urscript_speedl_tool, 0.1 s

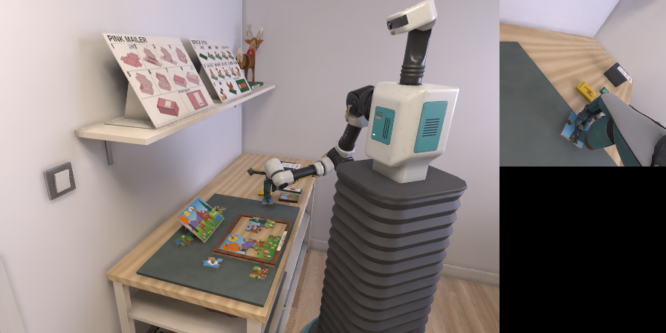R 97 684 1368, 0 100 0, 0 0 100, 4, tips 15 36 125, 24 54 126, 7 56 125, -10 40 61, -21 39 55. Base. Camera 742, 0 36 93, 100 -1 0

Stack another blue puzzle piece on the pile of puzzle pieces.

speedl(in_tool([0.186, 0.016, -0.052, 0.01, 0.00, -1.09]), a=5)
rq_move(255)
set_thumb([0.000, 0.000, 0.000])
set_index([0.000, 0.000, 0.000])
set_middle([0.000, 0.000, 0.000])
set_ring([0.000, 0.000, 0.000])
set_little([0.000, 0.000, 0.000])
set_base([0.000, 0.000, 0.00])
